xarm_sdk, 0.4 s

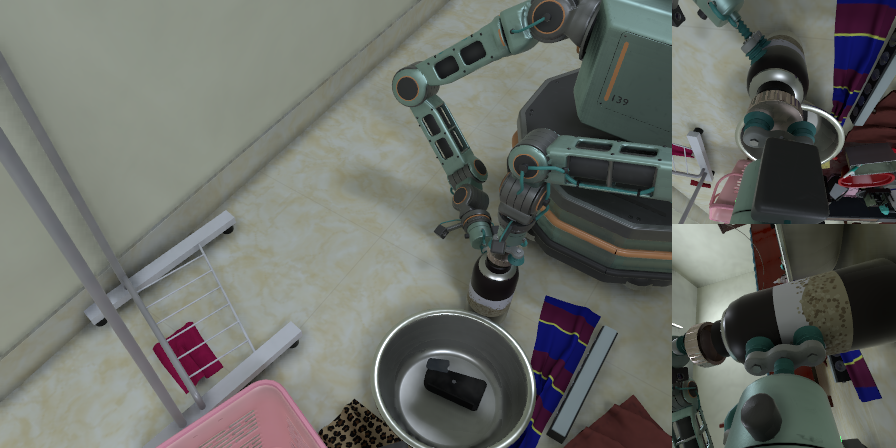R 423 -148 119, 75 66 1, 0 1 -100, 0. L 461 -108 229, 1 0 -100, 18 98 0, 0. Camera 1215 96 1231, -48 -41 -77, -60 80 -5
right.set_servo_cartesian([422.7, -148.1, 118.5, -89.7, 0.3, -48.8])
right.set_gripper_position(0)
left.set_servo_cartesian([461.0, -107.7, 229.0, 180.0, 0.5, 169.7])
left.set_gripper_position(0)

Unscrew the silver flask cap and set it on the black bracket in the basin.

right.set_servo_cartesian([422.9, -148.2, 118.7, -90.1, 0.4, -48.8])
left.set_servo_cartesian([460.2, -107.2, 229.9, 178.8, 0.5, 170.2])
